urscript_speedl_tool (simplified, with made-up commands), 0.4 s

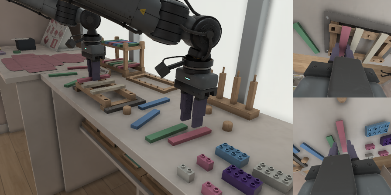R 117 256 514, 0 100 0, 52 0 -85, 31. L -195 250 850, 0 100 0, 61 0 -79, 21. Base. Camera 308, 1 36 93, 100 -2 0

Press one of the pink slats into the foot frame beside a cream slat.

right: speedl(in_tool([0.001, 0.005, 0.014, 0.00, 0.00, 0.00]), a=5)
right: rq_move(170)
left: speedl(in_tool([0.000, 0.000, 0.000, 0.00, 0.00, 0.00]), a=5)
left: rq_move(254)
set_base([0.000, 0.000, 0.000])
